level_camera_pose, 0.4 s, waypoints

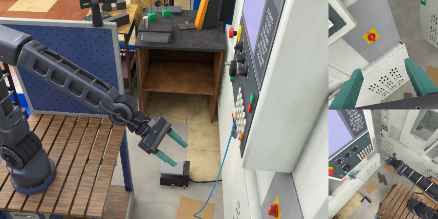R 45 757 624, 76 57 -31, -48 17 -86, 67. Camera 2042, 0 67 74, 100 0 0
R511689406576557469452517414067

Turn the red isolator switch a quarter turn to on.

R541715400590537479470519406060
